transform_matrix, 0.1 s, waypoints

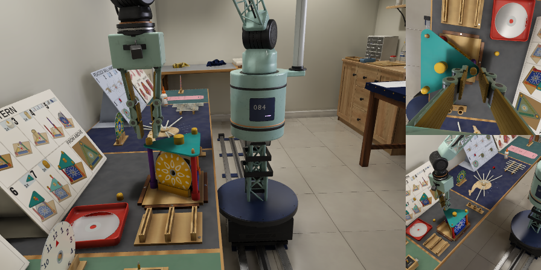R 800 -436 187, 0 0 -100, 0 -100 0, 28. Camera 1536 -278 429, -94 -1 -34, 0 100 -4
matrix: 1.000 0.000 0.003 0.800 0.000 -1.000 -0.002 -0.436 0.003 0.002 -1.000 0.187; gripper: 0.028

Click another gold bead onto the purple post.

matrix: 1.000 0.002 -0.003 0.800 0.002 -1.000 -0.002 -0.436 -0.003 0.002 -1.000 0.187; gripper: 0.000
